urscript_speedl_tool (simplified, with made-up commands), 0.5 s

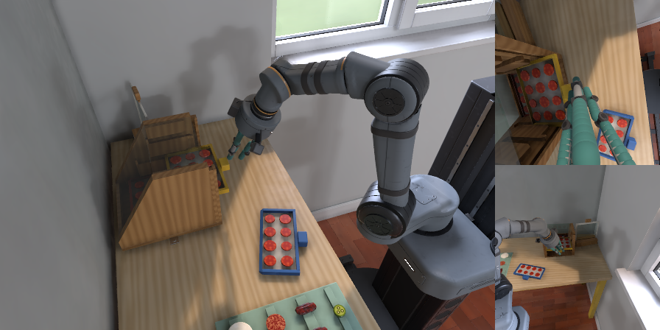R -47 628 732, -37 89 26, 69 7 72, 24. Base. Camera 768, -2 68 73, 100 2 0

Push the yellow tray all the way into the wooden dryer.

speedl(in_tool([-0.011, -0.028, 0.058, 0.35, -0.05, 0.11]), a=5)
rq_move(253)
set_base([0.000, 0.000, 0.000])
